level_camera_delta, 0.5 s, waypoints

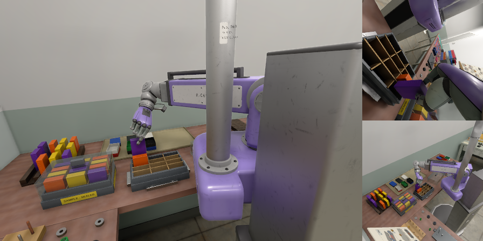R -190 294 632, -47 87 -16, 30 -2 -96, 1, tips 15 33 121, 15 65 122, 7 32 70, -8 29 64, -17 31 56. Base. Camera 441, -2 33 95, 100 5 0

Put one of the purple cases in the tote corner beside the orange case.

R499519506493500499499t501510497i501490498m500500500r500500499l501500500
